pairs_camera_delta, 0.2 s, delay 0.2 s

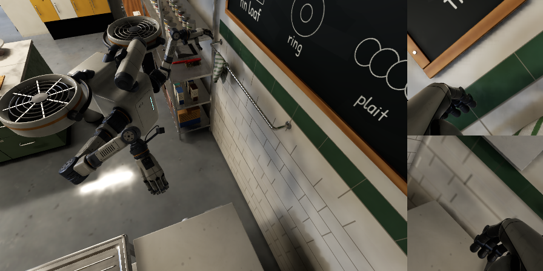R -168 185 811, 10 71 70, 56 54 -63, 47, tips 15 15 124, 21 78 125, 4 78 126, -13 78 122, -28 80 109. L 19 -620 1371, 58 30 76, -73 60 32, 84, tips 15 3 124, 21 -96 125, 4 -96 126, -13 -97 122, -28 -97 106. Camera 2082, 0 -60 -80

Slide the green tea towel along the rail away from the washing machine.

R: position x=+0 y=+0 z=+0 grip=+1 thumb thumb_x=+0 thumb_y=+0 thumb_z=+0 index index_x=+0 index_y=+0 index_z=+0 middle middle_x=+0 middle_y=+0 middle_z=+0 ring ring_x=+0 ring_y=-1 ring_z=+0 little little_x=+0 little_y=+0 little_z=+0 | L: position x=-17 y=-5 z=-19 rotation rx=+0.8 ry=+1.3 rz=-0.8 grip=+1 thumb thumb_x=+0 thumb_y=+0 thumb_z=+0 index index_x=+0 index_y=-1 index_z=+0 middle middle_x=+0 middle_y=+0 middle_z=+0 ring ring_x=+0 ring_y=+1 ring_z=+0 little little_x=-1 little_y=+0 little_z=+0
